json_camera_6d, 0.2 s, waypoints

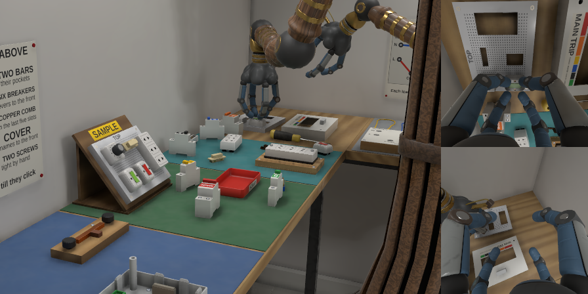R 319 -302 2127, -55 52 65, 82 46 34, 109, tips 0 -64 179, 64 0 179, 0 65 179, -64 0 179. L 130 -118 2099, -3 96 28, 95 -6 30, 30, tips 0 26 178, 24 0 178, 0 -24 178, -25 0 177. Camera 526, 3 -96 -28
{"right": {"position": [0.319, -0.302, 2.127], "rotation": [0.125, -0.724, 0.678, 0.824, 0.456, 0.335], "gripper": 0.109, "thumb": [0.000, -0.064, 0.179], "index": [0.064, 0.000, 0.179], "middle": [0.000, 0.065, 0.179], "ring": [-0.064, 0.000, 0.179]}, "left": {"position": [0.130, -0.118, 2.099], "rotation": [-0.304, -0.275, 0.912, 0.952, -0.057, 0.300], "gripper": 0.030, "thumb": [0.000, 0.026, 0.178], "index": [0.024, 0.000, 0.178], "middle": [0.000, -0.024, 0.178], "ring": [-0.025, 0.000, 0.177]}}

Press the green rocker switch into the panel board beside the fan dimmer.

{"right": {"position": [0.318, -0.302, 2.126], "rotation": [0.120, -0.726, 0.677, 0.825, 0.452, 0.338], "gripper": 0.109, "thumb": [0.000, -0.065, 0.179], "index": [0.065, 0.000, 0.179], "middle": [0.000, 0.065, 0.179], "ring": [-0.065, 0.000, 0.179]}, "left": {"position": [0.131, -0.118, 2.099], "rotation": [-0.304, -0.275, 0.912, 0.952, -0.055, 0.301], "gripper": 0.004, "thumb": [0.000, 0.011, 0.170], "index": [0.003, 0.000, 0.166], "middle": [0.000, -0.003, 0.166], "ring": [-0.005, 0.000, 0.166]}}
